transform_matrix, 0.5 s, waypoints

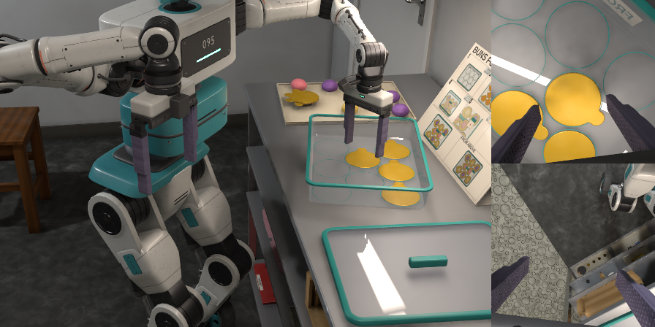R 324 -391 270, 0 0 -100, 0 100 0, 128. L 446 293 47, 1 0 -100, -95 31 -1, 97. Base. Camera 1018 -1239 901, -46 74 -49, 85 53 0
right matrix: -1.000 0.001 0.000 0.324 0.001 1.000 0.000 -0.391 0.000 0.000 -1.000 0.270; gripper: 0.128
left matrix: -0.306 -0.952 0.014 0.446 -0.952 0.306 -0.002 0.293 -0.002 -0.014 -1.000 0.047; gripper: 0.097
base: 0.000 0.000 0.000

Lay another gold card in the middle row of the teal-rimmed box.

right matrix: -1.000 0.001 0.000 0.324 0.001 1.000 0.000 -0.391 0.000 0.000 -1.000 0.271
left matrix: -0.206 -0.978 0.008 0.379 -0.978 0.206 0.001 0.346 -0.002 -0.008 -1.000 0.118
